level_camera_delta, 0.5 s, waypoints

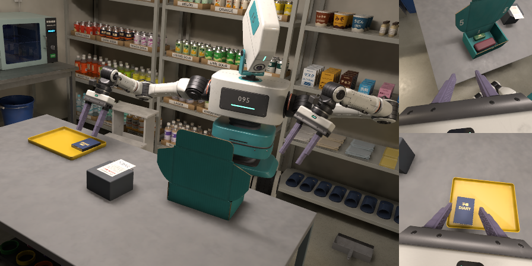R -417 643 1520, -27 87 -40, -83 0 56, 83. L 368 537 1205, -46 87 -21, -70 -20 69, 60. Base. Camera 718, 4 37 93, 100 -9 0

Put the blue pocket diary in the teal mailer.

R497551500500500500501 L500500500 B500500500
